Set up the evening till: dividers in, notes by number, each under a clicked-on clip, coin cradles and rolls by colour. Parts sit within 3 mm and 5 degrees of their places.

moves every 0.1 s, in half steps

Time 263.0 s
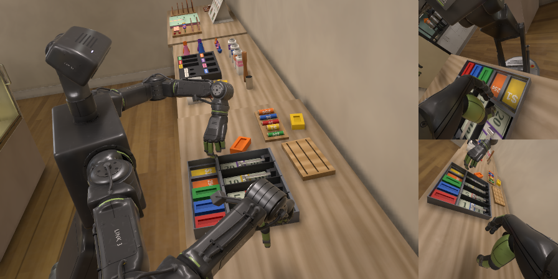C532 R517667405500600501529499596059t515510624i524584625m507584626r490540566l479539559e458622329 L484686526506599510546488588020t515471624i524436625m506436625r490460566l479461560e430639574

L514504603507534495500
L514504605509534495500
L515504607509534495500
L514504605506534494500e505480502
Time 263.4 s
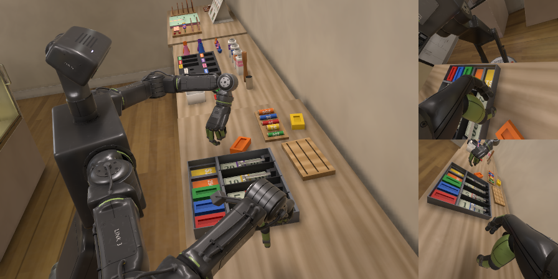C532 R517667405500600501529499596059t515510624i524584625m507584626r490540566l479539559e458622329 L487687546511599512564483575021t515471624i524436625m506436625r490460566l479461560e430637574

L514504605506534494500
L514504605508534493500
L514504603506534494500
L512504598506532494500
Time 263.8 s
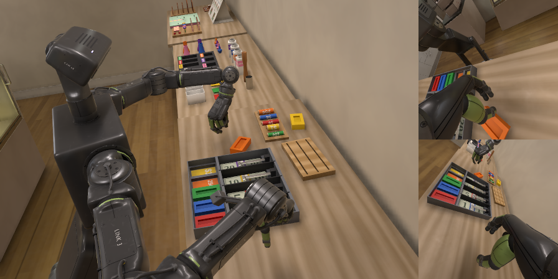C532 R517667405500600501529499596059t515510624i524584625m507584626r490540566l479539559e458622329 L491688572520597511581477554021t515471624i524435625m506436625r490460566l479461560e431634574

L511504590506528494500
L510502569505522496500
L507500544503516497500
L503500520
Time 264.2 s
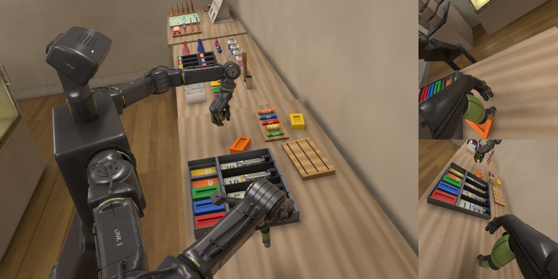C532 R517667405500600501529499596059t515510624i524584625m507584626r490540566l479539559e458622329 L493688585524597510588474541021t515471624i524435625m506436625r490460566l479461560e434632573

L500500506
L498498501502500499500
hold
hold
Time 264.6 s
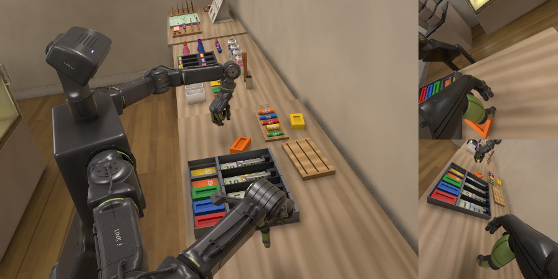C532 R517667405500600501529499596059t515510624i524584625m507584626r490540566l479539559e458622329 L493688585524596511588474540021t515471624i524435625m506436625r490460566l479461560e434632573

B502505495
B506515485
B510526474
R498496511497500499500 B515535465
